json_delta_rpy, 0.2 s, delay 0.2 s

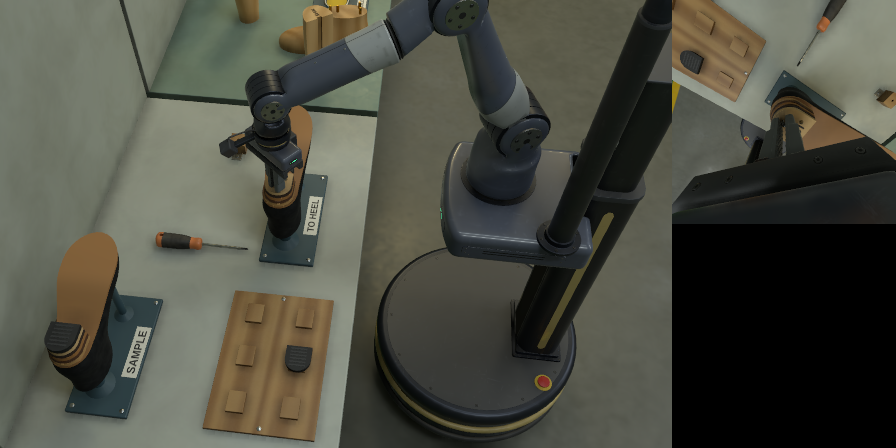R 512 186 1037, 0 0 -100, 77 -63 0, 8. Base. Camera 291 1036 2067, 7 -60 -80, -99 -13 0

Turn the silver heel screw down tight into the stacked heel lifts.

{"arm": {"position": {"x": 0.4, "y": -0.1, "z": 0.0}, "rotation": {"roll": -0.2, "pitch": 0.0, "yaw": -0.5}, "grip": 0.00}}
